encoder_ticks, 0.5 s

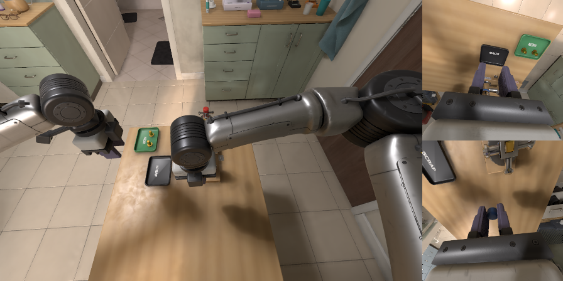R joints 103 15 -100 112 100 -80 95, 401 22 163, 0 -1 -100, 1 -100 1, 20. L joints 96 52 -86 112 96 -96 -29, 478 245 206, 0 0 -100, 100 1 0, 28. Torso joints 304. Base. Camera 231 -4 591, 55 -3 -83, -6 -100 0
3222,2214,911,3324,3182,1141,3131,20,3135,2642,1070,3327,3146,954,1719,28,304,0,0,2048

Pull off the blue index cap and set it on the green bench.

3098,2178,800,3315,3018,1234,3186,0,3136,2642,1070,3327,3146,954,1719,28,304,0,0,2048
